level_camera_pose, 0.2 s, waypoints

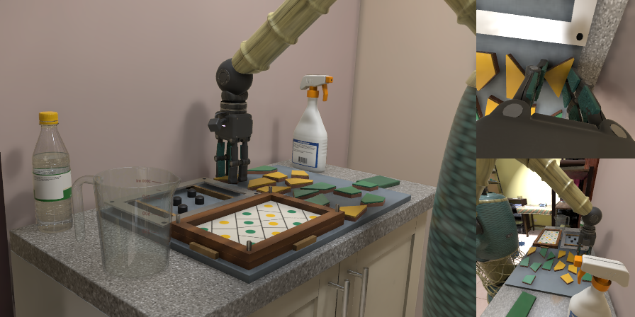R -7 300 1140, 0 100 -1, -61 1 79, 38. Camera 339, 1 23 97, 100 -3 0
R498575535500600499439501579038

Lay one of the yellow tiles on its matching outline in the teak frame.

R498574535500600499439501579031
